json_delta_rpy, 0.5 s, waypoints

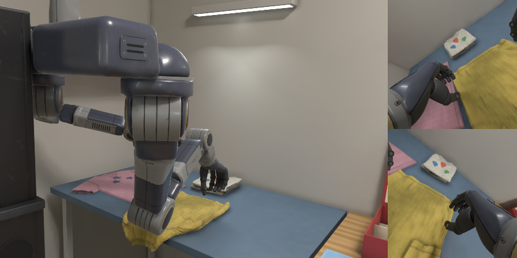R 572 7 97, 3 8 -100, 100 6 4, 36, tips 15 21 124, 21 72 125, 4 72 126, -13 73 122, -27 75 109. L 557 217 97, 5 -8 -100, -100 -7 -5, 36, tips 15 -22 124, 21 -72 125, 4 -72 125, -13 -73 121, -28 -75 110. Base. Camera -344 -623 484, 78 60 -16, 61 -79 4

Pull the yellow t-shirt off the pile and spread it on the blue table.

{"right": {"position": {"x": 79.8, "y": 3.6, "z": -38.6}, "rotation": {"roll": -1.2, "pitch": 0.0, "yaw": 1.6}, "grip": 0.38, "thumb": {"thumb_x": 0.1, "thumb_y": -0.2, "thumb_z": 0.0}, "little": {"little_x": 0.1, "little_y": 0.2, "little_z": 0.0}}, "left": {"position": {"x": 75.9, "y": 5.0, "z": -38.9}, "rotation": {"roll": 0.9, "pitch": 0.7, "yaw": 2.0}, "thumb": {"thumb_x": 0.1, "thumb_y": 0.3, "thumb_z": 0.0}, "index": {"index_x": 0.0, "index_y": -0.1, "index_z": 0.0}, "middle": {"middle_x": 0.0, "middle_y": -0.1, "middle_z": 0.0}, "ring": {"ring_x": 0.0, "ring_y": -0.1, "ring_z": 0.0}, "little": {"little_x": 0.0, "little_y": -0.2, "little_z": 0.0}}, "base": {"forward": 0.1, "left": 0.0, "turn_left": 0.0}}
